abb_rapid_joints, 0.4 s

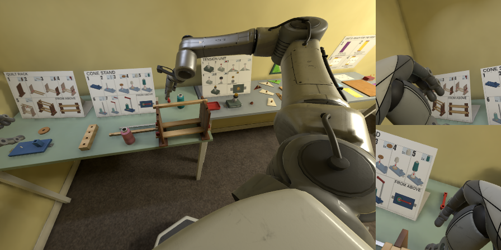R joints 87 73 -85 103 -114 53 -88, 674 -230 252, 14 34 -93, 92 -39 -1, 18, tips 15 27 135, 17 74 136, 7 47 80, -11 44 71. L joints 18 55 -15 134 12 -62 73, 633 307 324, 63 -27 -73, -78 -24 -58, 45, tips 14 -20 134, 25 -81 135, 7 -81 135, -11 -82 132. Torso joints 697. Base. Head -30 47. Camera 125 -39 635, 59 -34 -73, -50 -87 0
T_ROB_R: MoveAbsJ [87.2,72.8,-84.7,103.4,-114.4,53.3,-88.1], vmax, fine, tool0;
T_ROB_R: g_MoveTo 17.5;
T_ROB_R: Set_thumb [14.6,26.9,134.7];
T_ROB_R: Set_index [16.7,74.2,135.8];
T_ROB_R: Set_middle [6.8,47.0,80.3];
T_ROB_R: Set_ring [-11.0,43.5,71.4];
T_ROB_L: MoveAbsJ [18.1,54.8,-14.6,134.1,11.7,-62.4,72.6], vmax, fine, tool0;
T_ROB_L: g_MoveTo 45.2;
T_ROB_L: Set_thumb [13.6,-19.8,133.6];
T_ROB_L: Set_index [24.8,-81.5,135.0];
T_ROB_L: Set_middle [6.5,-81.0,134.9];
T_ROB_L: Set_ring [-11.1,-82.2,131.6];
Set_torso [696.7];
Set_base [0.0,0.0,0.0];
Set_head [-29.9,47.0];

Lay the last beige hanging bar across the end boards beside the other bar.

T_ROB_R: MoveAbsJ [88.4,56.5,-84.9,91.9,-119.0,59.0,-84.2], vmax, fine, tool0;
T_ROB_R: Set_thumb [14.9,26.9,134.7];
T_ROB_R: Set_index [16.6,74.1,135.8];
T_ROB_R: Set_middle [6.7,47.5,80.1];
T_ROB_R: Set_ring [-10.8,43.0,71.3];
T_ROB_L: MoveAbsJ [18.0,54.9,-14.5,134.2,11.8,-62.4,72.6], vmax, fine, tool0;
T_ROB_L: g_MoveTo 45.4;
T_ROB_L: Set_thumb [13.4,-19.7,133.6];
T_ROB_L: Set_index [24.8,-81.6,135.0];
T_ROB_L: Set_middle [6.5,-81.6,134.9];
Set_base [-0.1,0.0,0.0];
